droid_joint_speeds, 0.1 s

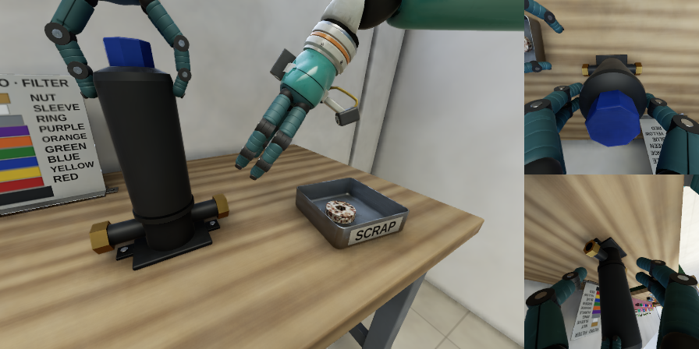R joints 73 59 -57 104 -81 63 73, 471 -70 160, 7 57 -82, -96 26 10, 70, tips 0 -44 146, 12 43 147, -12 43 146. L joints 132 40 -119 80 -45 71 148, 506 75 254, -1 0 -100, -19 98 0, 82, tips 0 52 145, 12 -47 146, -12 -48 146. Torso joints 480. Base. Head -12 24. Camera 198 -20 253, 89 -20 -41, -22 -98 0

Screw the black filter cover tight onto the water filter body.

[0.00, 0.00, 0.00, 0.00, 0.00, 0.00, 0.00, 0.44, 0.000, 0.000, 0.000, 0.000, 0.000, 0.000, 0.000, 0.000, 0.000, -0.13, 0.07, 0.22, 0.00, -0.19, 0.10, -0.97, 0.47, 0.000, -0.110, -0.005, 0.000, 0.055, -0.005, 0.000, 0.084, -0.005, 0.000, 0.000, 0.000, 0.00, 0.00, 0.00]
